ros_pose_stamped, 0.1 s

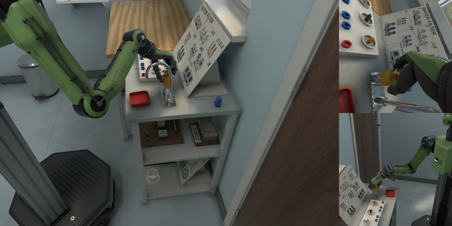R 483 -344 95, -1 -41 -91, 100 -5 1, 56, tips 15 11 124, 24 82 125, 6 83 125, -10 40 66. Base. Camera -195 -845 664, 59 42 -68, 59 -81 1
pose: {position: {x: 0.4833, y: -0.3445, z: 0.0954}, orientation: {x: 0.709, y: 0.674, z: -0.147, w: 0.148}}
gripper: {position: 0.0563}
thumb: {thumb_x: 0.0148, thumb_y: 0.0112, thumb_z: 0.1244}
index: {index_x: 0.0236, index_y: 0.0823, index_z: 0.1252}
middle: {middle_x: 0.0062, middle_y: 0.0827, middle_z: 0.1255}
ring: {ring_x: -0.0099, ring_y: 0.0403, ring_z: 0.0660}
base: {forward: 0.0000, left: 0.0000, turn_left: 0.000}

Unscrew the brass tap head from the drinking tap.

pose: {position: {x: 0.4839, y: -0.3406, z: 0.1044}, orientation: {x: 0.744, y: 0.643, z: -0.129, w: 0.123}}
thumb: {thumb_x: 0.0150, thumb_y: 0.0111, thumb_z: 0.1244}
index: {index_x: 0.0237, index_y: 0.0825, index_z: 0.1252}
middle: {middle_x: 0.0061, middle_y: 0.0829, middle_z: 0.1252}
ring: {ring_x: -0.0099, ring_y: 0.0403, ring_z: 0.0661}
